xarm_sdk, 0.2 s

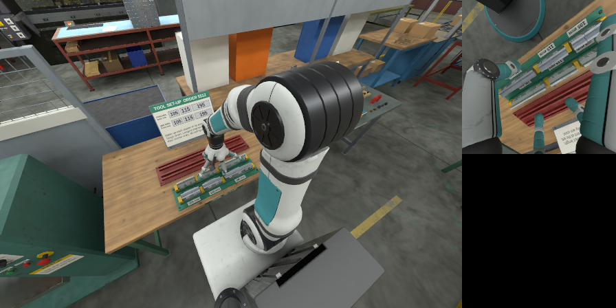R 412 -4 241, 1 0 -100, 100 0 1, 100, tips 0 -59 147, 113 -37 129, 34 46 146, -34 47 147, -113 -37 129. Camera 6 151 877, 54 -30 -79, -49 -87 0
arm.set_servo_cartesian([412.4, -4.2, 240.8, 179.6, 0.3, 89.7])
arm.set_gripper_position(539)
arm.move_thumb(0.0, -59.0, 146.7)
arm.move_index(113.1, -36.7, 128.7)
arm.move_middle(34.0, 46.5, 146.4)
arm.move_ring(-34.1, 46.8, 146.7)
arm.move_little(-112.6, -36.5, 129.3)

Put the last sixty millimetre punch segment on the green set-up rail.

arm.set_servo_cartesian([411.3, -3.9, 241.2, 179.9, 0.1, 89.7])
arm.set_gripper_position(651)
arm.move_thumb(0.0, -70.0, 146.7)
arm.move_index(113.0, -36.8, 128.8)
arm.move_middle(41.0, 56.5, 146.4)
arm.move_ring(-41.1, 55.8, 146.7)
arm.move_little(-112.8, -36.5, 129.2)
